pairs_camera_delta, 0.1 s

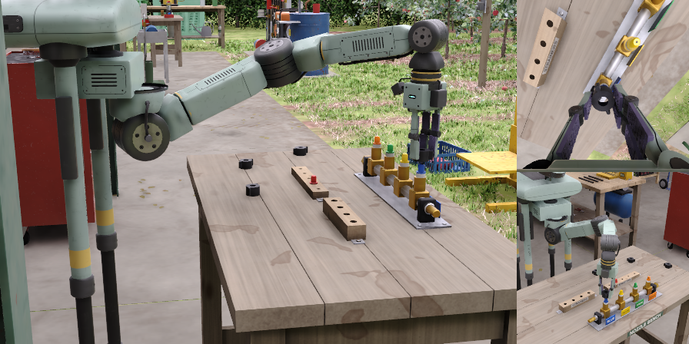R 358 -50 1594, 0 97 25, 77 -16 62, 33. Base. Camera 518, -1 -97 -26

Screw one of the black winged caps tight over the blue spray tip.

position x=+0 y=+1 z=+0 rotation rx=+0.0 ry=-0.3 rz=-0.3 grip=-10 | base forward=+0 left=+0 turn_left=+0.0
